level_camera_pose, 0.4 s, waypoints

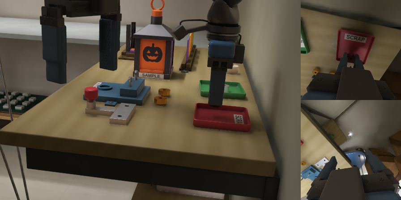R -87 123 521, 0 100 0, -56 0 -83, 94. L 149 231 760, 0 100 0, -16 0 -99, 23. Camera 280, 1 31 95, 100 -5 0
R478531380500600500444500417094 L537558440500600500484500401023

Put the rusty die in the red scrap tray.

L537561440500600500484500401013
